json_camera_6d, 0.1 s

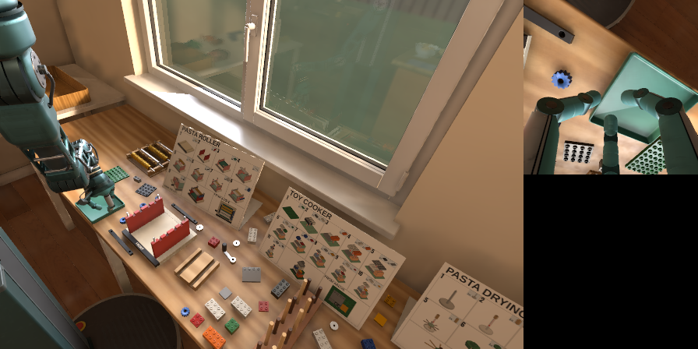R -606 121 1108, -13 73 68, -77 -50 40, 30, tips 0 -23 153, 21 12 153, -21 12 153. Base. Camera 918, 10 -76 -64
{"arm": {"position": [-0.606, 0.121, 1.108], "rotation": [-0.630, 0.466, -0.621, -0.766, -0.505, 0.397], "gripper": 0.030, "thumb": [0.000, -0.023, 0.153], "index": [0.021, 0.012, 0.153], "middle": [-0.021, 0.012, 0.153]}, "base": [0.000, 0.000, 0.000]}

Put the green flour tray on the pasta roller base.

{"arm": {"position": [-0.608, 0.136, 1.121], "rotation": [-0.636, 0.446, -0.629, -0.764, -0.477, 0.434], "gripper": 0.030, "thumb": [0.000, -0.022, 0.152], "index": [0.020, 0.011, 0.153], "middle": [-0.020, 0.012, 0.153]}, "base": [0.000, 0.000, 0.000]}
